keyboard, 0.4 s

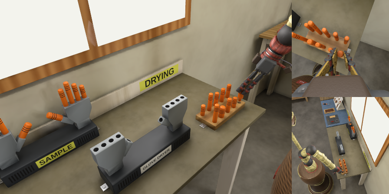R 400 541 791, -37 92 17, 45 1 89, 22. Base. Camera 651, -4 57 82, 100 8 0

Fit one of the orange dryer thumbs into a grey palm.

> a42 r69 s35 k5 e3 j3 x8
